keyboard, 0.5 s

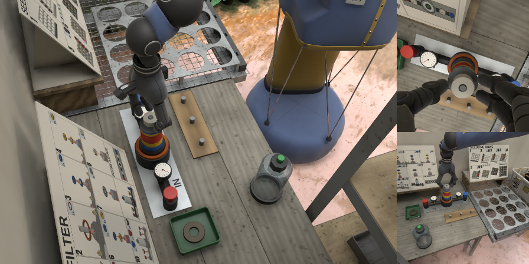R -68 786 580, 1 100 0, -58 0 82, 47, tips 0 -36 176, 15 34 178, -15 34 178. Base. Camera 981, 6 82 56, 100 -7 0

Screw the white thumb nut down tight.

> x13 thumb 0 9 0 index 0 -9 0 middle 0 -8 0
